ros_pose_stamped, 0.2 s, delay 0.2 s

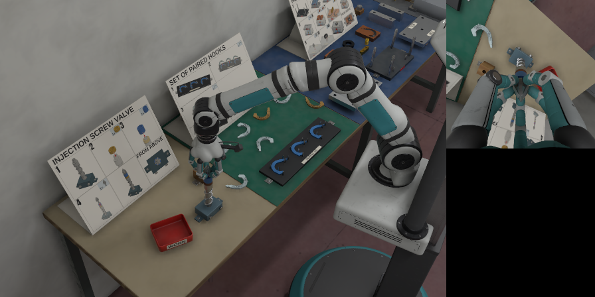R 577 276 209, 0 0 -100, 54 84 0, 24, tips 0 -20 145, 19 -6 146, 12 16 146, -12 16 145, -18 -5 145. Base. Camera -34 1264 1512, 34 -61 -72, -87 -49 0
pose: {position: {x: 0.5770, y: 0.2758, z: 0.2091}, orientation: {x: -0.280, y: -0.960, z: 0.000, w: 0.001}}
gripper: {position: 0.0238}
thumb: {thumb_x: 0.0000, thumb_y: -0.0197, thumb_z: 0.1454}
index: {index_x: 0.0193, index_y: -0.0055, index_z: 0.1457}
middle: {middle_x: 0.0118, middle_y: 0.0165, middle_z: 0.1457}
ring: {ring_x: -0.0117, ring_y: 0.0158, ring_z: 0.1454}
little: {little_x: -0.0182, little_y: -0.0055, little_z: 0.1454}
base: {forward: 0.0000, left: 0.0000, turn_left: 0.000}

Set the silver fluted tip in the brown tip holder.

pose: {position: {x: 0.5769, y: 0.2751, z: 0.2120}, orientation: {x: 0.147, y: -0.989, z: 0.001, w: 0.003}}
gripper: {position: 0.0091}
thumb: {thumb_x: 0.0000, thumb_y: -0.0054, thumb_z: 0.1376}
index: {index_x: -0.0024, index_y: -0.0008, index_z: 0.1320}
middle: {middle_x: -0.0003, middle_y: -0.0016, middle_z: 0.1327}
ring: {ring_x: 0.0011, ring_y: -0.0003, ring_z: 0.1333}
little: {little_x: 0.0016, little_y: 0.0009, little_z: 0.1327}
